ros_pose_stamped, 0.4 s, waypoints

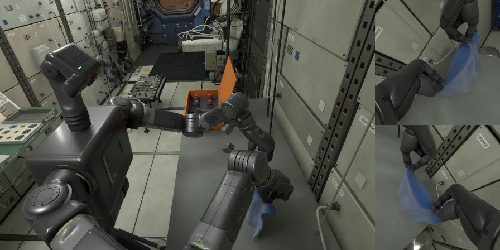R 543 -79 248, 1 0 -100, 85 52 1, 0, tips 14 37 125, 23 42 123, 8 49 127, -10 43 56, -22 42 51. L 546 72 245, 0 1 -100, -87 49 0, 1, tips 15 -34 125, 23 -49 125, 5 -50 126, -10 -43 56, -22 -42 51. Base. Camera 376 -514 797, -10 83 -55, 99 7 -7
right_pose: {position: {x: 0.5426, y: -0.0790, z: 0.2482}, orientation: {x: 0.491, y: 0.871, z: 0.003, w: 0.001}}
right_gripper: {position: 0.0000}
right_thumb: {thumb_x: 0.0142, thumb_y: 0.0370, thumb_z: 0.1245}
right_index: {index_x: 0.0226, index_y: 0.0417, index_z: 0.1225}
right_middle: {middle_x: 0.0075, middle_y: 0.0488, middle_z: 0.1266}
right_ring: {ring_x: -0.0101, ring_y: 0.0427, ring_z: 0.0557}
right_little: {little_x: -0.0219, little_y: 0.0417, little_z: 0.0509}
left_pose: {position: {x: 0.5457, y: 0.0720, z: 0.2447}, orientation: {x: -0.504, y: 0.864, z: 0.004, w: 0.001}}
left_gripper: {position: 0.0006}
left_thumb: {thumb_x: 0.0145, thumb_y: -0.0335, thumb_z: 0.1251}
left_index: {index_x: 0.0229, index_y: -0.0485, index_z: 0.1251}
left_middle: {middle_x: 0.0050, middle_y: -0.0498, middle_z: 0.1263}
left_ring: {ring_x: -0.0100, ring_y: -0.0429, ring_z: 0.0559}
left_little: {little_x: -0.0220, little_y: -0.0420, little_z: 0.0506}
base: {forward: 0.0000, left: 0.0000, turn_left: 0.000}

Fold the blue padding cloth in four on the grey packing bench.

right_pose: {position: {x: 0.4941, y: -0.0790, z: 0.2669}, orientation: {x: 0.489, y: 0.872, z: 0.002, w: -0.001}}
right_thumb: {thumb_x: 0.0178, thumb_y: 0.0620, thumb_z: 0.1142}
right_index: {index_x: 0.0198, index_y: 0.0370, index_z: 0.1208}
right_middle: {middle_x: 0.0047, middle_y: 0.0362, middle_z: 0.1188}
right_ring: {ring_x: -0.0106, ring_y: 0.0421, ring_z: 0.0561}
right_little: {little_x: -0.0215, little_y: 0.0416, little_z: 0.0510}
left_pose: {position: {x: 0.4964, y: 0.0721, z: 0.2641}, orientation: {x: -0.501, y: 0.865, z: 0.003, w: -0.001}}
left_gripper: {position: 0.0000}
left_thumb: {thumb_x: 0.0175, thumb_y: -0.0605, thumb_z: 0.1151}
left_index: {index_x: 0.0201, index_y: -0.0377, index_z: 0.1207}
left_middle: {middle_x: 0.0047, middle_y: -0.0365, middle_z: 0.1191}
left_ring: {ring_x: -0.0102, ring_y: -0.0432, ring_z: 0.0558}
left_little: {little_x: -0.0215, little_y: -0.0413, little_z: 0.0510}
base: {forward: 0.0001, left: 0.0000, turn_left: 0.000}
